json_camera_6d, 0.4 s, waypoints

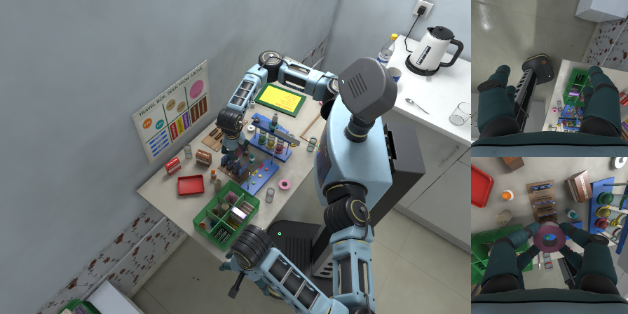R 4 -22 1254, 11 46 88, 71 -65 26, 26, tips 19 -20 131, 19 22 131, -19 20 131, -19 -21 130. L 31 311 846, -1 57 83, -88 -39 26, 112, tips 19 66 131, 19 -66 131, -19 -66 131, -19 66 131. Base. Camera 1190, 1 -57 -82
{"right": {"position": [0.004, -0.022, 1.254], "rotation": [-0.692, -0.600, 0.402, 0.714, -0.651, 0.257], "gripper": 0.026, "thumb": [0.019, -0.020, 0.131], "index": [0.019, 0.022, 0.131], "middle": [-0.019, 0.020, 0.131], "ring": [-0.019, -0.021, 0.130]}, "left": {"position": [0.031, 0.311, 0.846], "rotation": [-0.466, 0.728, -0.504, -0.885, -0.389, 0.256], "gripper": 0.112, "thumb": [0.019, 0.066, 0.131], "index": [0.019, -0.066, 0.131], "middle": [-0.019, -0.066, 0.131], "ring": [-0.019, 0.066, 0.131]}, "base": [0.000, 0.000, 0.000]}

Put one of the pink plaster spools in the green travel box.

{"right": {"position": [-0.017, 0.097, 1.225], "rotation": [-0.772, -0.530, 0.352, 0.626, -0.730, 0.274], "gripper": 0.011, "thumb": [0.019, -0.011, 0.128], "index": [0.019, 0.008, 0.127], "middle": [-0.019, 0.009, 0.127], "ring": [-0.019, -0.010, 0.127]}, "left": {"position": [0.031, 0.311, 0.846], "rotation": [-0.465, 0.728, -0.503, -0.885, -0.389, 0.256], "gripper": 0.112, "thumb": [0.019, 0.066, 0.131], "index": [0.019, -0.066, 0.131], "middle": [-0.019, -0.066, 0.131], "ring": [-0.019, 0.066, 0.131]}, "base": [0.000, 0.000, 0.000]}
